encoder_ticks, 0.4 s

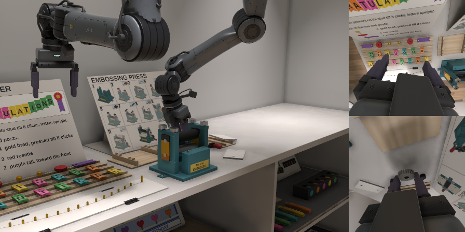R joints 20 21 -54 64 -51 -70 7, 358 -234 50, -3 -36 -93, 100 -5 -1, 39. L joints -9 -1 1 112 -2 -97 -15, 400 246 253, 10 0 -99, -29 -96 -3, 94. Torso joints 785. Base. Camera -635 790 413, 70 -69 -20, -70 -71 1
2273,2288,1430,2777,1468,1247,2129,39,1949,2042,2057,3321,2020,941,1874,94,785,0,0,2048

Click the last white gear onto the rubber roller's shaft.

2070,2495,1520,3137,1410,1393,2202,29,1949,2043,2056,3322,2020,941,1875,94,785,0,0,2048
